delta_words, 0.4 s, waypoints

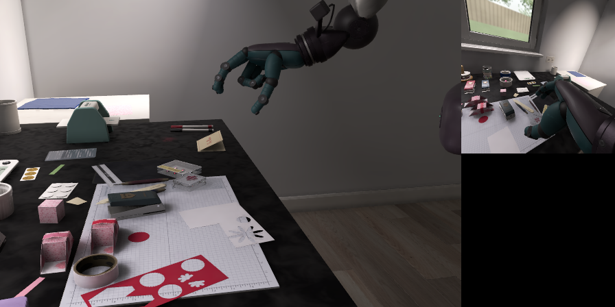R 13 137 790, -54 81 -24, -76 -35 54, 72, tips 15 3 125, 24 90 126, 6 91 125, -10 40 66, -21 39 59. Camera 344, 0 30 95, 100 0 0

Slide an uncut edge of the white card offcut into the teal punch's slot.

R left 8 down 27 near 135 tipaway 23 ccw 16 tipright 10 open 1t500500500i500500500m500500500r500500501l501500500
